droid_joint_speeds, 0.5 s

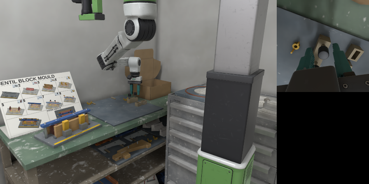R joints 10 60 82 65 -60 -85 -8, 701 -416 74, 0 0 -100, -92 -40 0, 40. Torso joints 576. Base. Camera -297 795 515, 60 -75 -27, -78 -62 0

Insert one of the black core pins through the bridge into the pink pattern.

[0.00, 0.00, 0.00, 0.00, 0.00, 0.00, 0.00, 1.00, 0.000, 0.000, 0.000, 0.000]
